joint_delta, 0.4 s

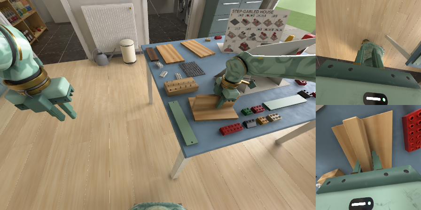R joints 113 43 -121 86 -102 79 -77, 568 -292 40, 0 0 -100, -100 -7 0, 22. L joints 119 68 -95 130 138 -114 115, 399 279 182, 1 0 -100, 25 -97 0, 22. Torso joints 233. Base. Head 0 50. Camera 190 0 482, 64 0 -77, 0 -100 0

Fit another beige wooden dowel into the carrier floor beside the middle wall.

R498499500499500499500478 L499500500500499500500500 B500500500
